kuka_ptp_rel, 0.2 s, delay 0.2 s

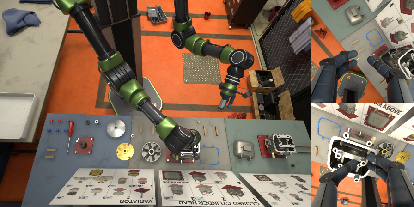R joints -12 37 62 37 -86 109, 681 -28 250, 1 -1 -100, -10 -100 1, 20, tips 0 -19 146, 12 18 147, -12 18 147. L joints 9 14 105 42 -89 104, 626 229 313, 37 1 -93, 32 -94 12, 21, tips 0 20 146, 12 -18 146, -12 -18 146. Torso joints 791. Base. Camera 740 -253 1080, -34 23 -91, 48 88 4

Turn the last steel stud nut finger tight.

R: PTP_REL {A1 -0.37, A2 4.77, A3 -9.09, A4 -3.16, A5 -4.89, A6 -14.04}
R: GRIP(20.5)
L: PTP_REL {A1 -0.02, A2 -0.03, A3 0.08, A4 -0.01, A5 -0.02, A6 0.03}
